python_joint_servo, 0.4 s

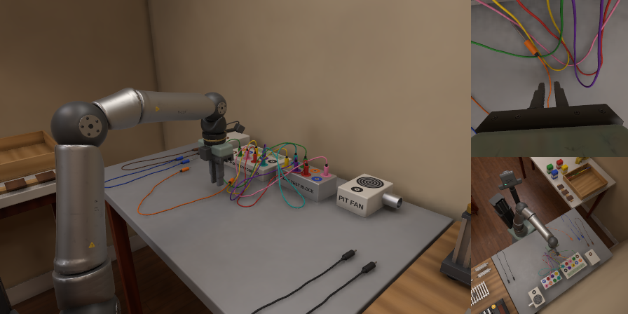R joints -49 14 -55 93 12 80 -172, 496 26 48, 0 0 -100, -27 -96 0, 19. Torso joints 267. Base. Camera -184 -533 469, 76 54 -37, 57 -82 -3
arm.servo_j([-0.853, 0.245, -0.960, 1.615, 0.203, 1.389, -2.999])
arm.gripper.move(0.019)
torso.move(0.267)
base.move(0.000, 0.000, 0.000)

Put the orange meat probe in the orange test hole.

arm.servo_j([-0.832, 0.265, -0.936, 1.693, 0.219, 1.298, -3.017])
arm.gripper.move(0.000)
